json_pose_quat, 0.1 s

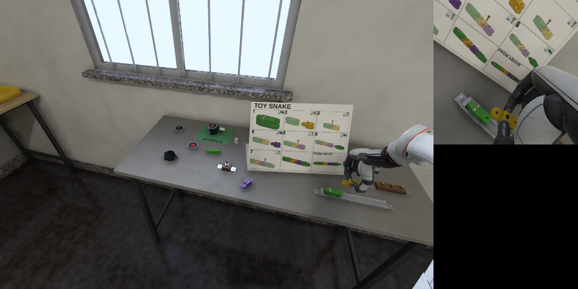R 672 -97 80, -11 -4 -99, 96 27 -12, 6, tips 25 46 154, 25 83 157, 9 64 89, -15 61 80, -31 59 72. Base. Camera 22 187 678, 73 28 -63, 36 -93 0
{"arm": {"position": [0.672, -0.097, 0.080], "rotation": [0.032, -0.603, -0.796, 0.048], "gripper": 0.006, "thumb": [0.025, 0.046, 0.154], "index": [0.025, 0.083, 0.157], "middle": [0.009, 0.064, 0.089], "ring": [-0.015, 0.061, 0.080], "little": [-0.031, 0.059, 0.072]}, "base": [0.000, 0.000, 0.000]}

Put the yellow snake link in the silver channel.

{"arm": {"position": [0.679, -0.125, 0.051], "rotation": [0.033, -0.653, -0.754, 0.058], "gripper": 0.000, "thumb": [0.025, 0.053, 0.151], "index": [0.027, 0.076, 0.153], "ring": [-0.015, 0.061, 0.079], "little": [-0.030, 0.059, 0.072]}}
